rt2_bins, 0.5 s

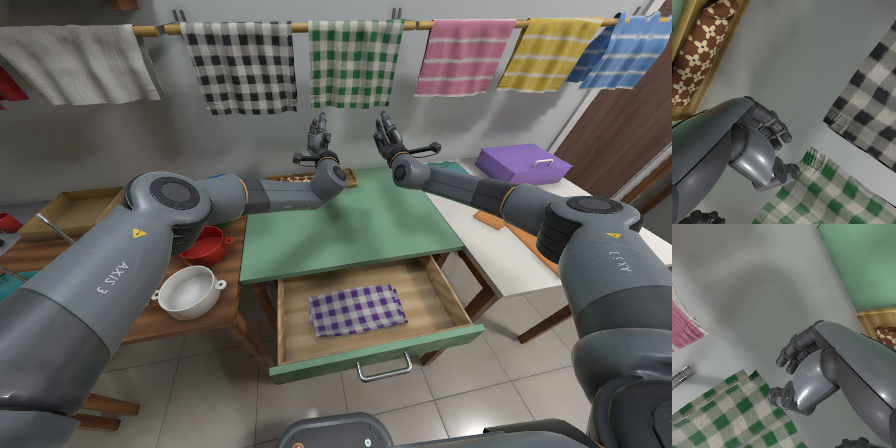R 833 -223 1055, 68 31 67, 73 -15 -67, 30, tips 17 24 123, 26 70 125, 6 70 125, -13 41 67. L 814 -28 1064, 72 -18 67, -69 -31 65, 30, tips 17 -23 123, 26 -70 125, 6 -70 125, -13 -40 67. Base. Head -6 45. Camera 132 -8 1321, 71 -7 -70, -10 -100 0

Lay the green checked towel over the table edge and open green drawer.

0 147 128 147 128 128 128 175 128 128 128 128 128 128 128 128 128 128 128 128 146 129 146 128 128 128 174 128 128 128 128 128 128 128 128 128 128 128 128 128 128 128 128 128
